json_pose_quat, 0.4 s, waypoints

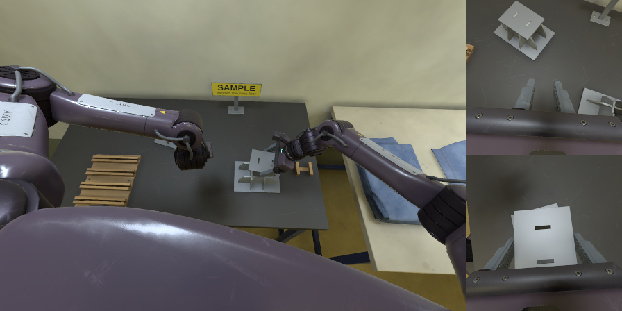R 504 12 946, -4 57 -82, 100 8 1, 92. L 435 255 1017, 50 29 -82, 50 -87 0, 30. Base. Camera 121 21 1625, 48 15 -87, 29 -96 0
{"right": {"position": [0.504, 0.012, 0.946], "rotation": [0.218, -0.645, -0.703, -0.204], "gripper": 0.092}, "left": {"position": [0.435, 0.255, 1.017], "rotation": [0.080, -0.922, -0.245, -0.291], "gripper": 0.030}, "base": [0.000, 0.000, 0.000]}

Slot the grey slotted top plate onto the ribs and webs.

{"right": {"position": [0.493, 0.033, 0.919], "rotation": [0.233, -0.582, -0.756, -0.187], "gripper": 0.082}, "left": {"position": [0.434, 0.255, 1.017], "rotation": [0.077, -0.923, -0.240, -0.291]}, "base": [-0.001, 0.000, 0.000]}
